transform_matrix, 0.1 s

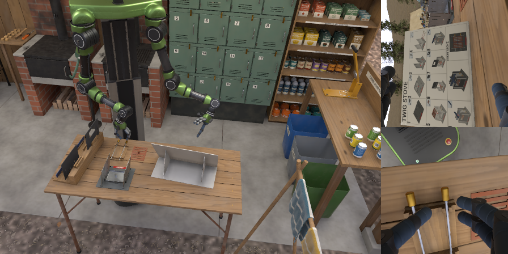R 258 -85 73, 10 14 -99, 42 89 17, 34, tips 0 -26 145, 12 25 146, -12 25 147. L 413 420 159, 53 -81 -24, -14 20 -97, 126, tips 0 75 145, 12 -74 147, -12 -74 147. Base. Camera 1963 -233 1565, -72 28 -64, 33 94 4
right matrix: -0.903 0.419 0.096 0.258 0.429 0.892 0.139 -0.085 -0.027 0.167 -0.986 0.073; gripper: 0.034; thumb: 0.000 -0.026 0.145; index: 0.012 0.025 0.146; middle: -0.012 0.025 0.147
left matrix: -0.839 -0.136 0.527 0.413 -0.544 0.202 -0.814 0.420 0.004 -0.970 -0.244 0.159; gripper: 0.126; thumb: 0.000 0.075 0.145; index: 0.012 -0.074 0.147; middle: -0.012 -0.074 0.147
base: 0.000 0.000 0.000

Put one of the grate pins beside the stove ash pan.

right matrix: -0.903 0.424 0.076 0.253 0.430 0.889 0.158 -0.074 -0.001 0.175 -0.985 0.057
